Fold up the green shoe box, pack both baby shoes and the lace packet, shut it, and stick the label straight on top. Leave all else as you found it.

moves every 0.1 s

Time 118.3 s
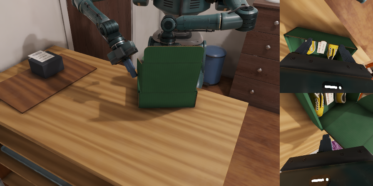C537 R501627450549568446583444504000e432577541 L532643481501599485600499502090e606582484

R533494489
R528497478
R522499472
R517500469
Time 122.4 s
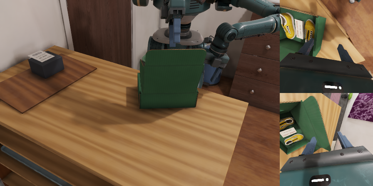C537 R532585431502582442502442418070e475545512 L571644466474597499597526504079e654586496

R503509497 L500522500
R502505499500499500500 L501514500
L501514500
hold
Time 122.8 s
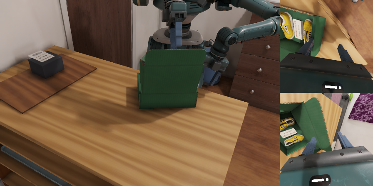C537 R533587431503582443504443418070e476547512 L570647466471596498596529504080e655588497

hold
hold
hold
R499501497
R499502496
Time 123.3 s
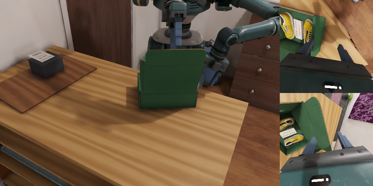C537 R533587430503582443504443418070e476547512 L570647466470595498595530504079e655588498

hold
hold
hold
R500513492500500500497e503503498
R500522488500500500484
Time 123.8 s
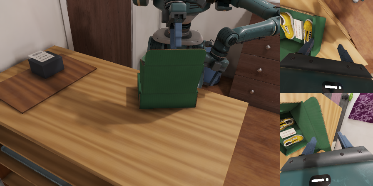C537 R533587430503582443504442418070e476547511 L570647466470595498595530504079e655588498

R500520497499500500500
R499510510498500500480
R497504519498500500500
R497503520498500500482
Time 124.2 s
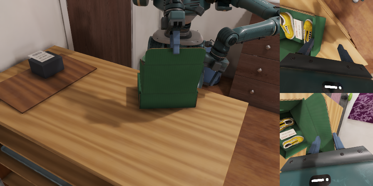C537 R533593432503580440504440420041e473548512 L570647466470595498595530504079e655588498

R498505520498500500500
R498507520499500499482e487494508
R498507520499500499500
R498508520499500500490
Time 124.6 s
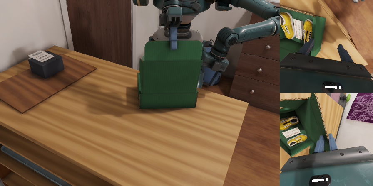C537 R533593441503578437504437422016e467546516 L570647466470595498595530504079e655588498

R498508520499500500492
R498507518497500500494
R498506511492501500500
R500506505486500499500e488521498
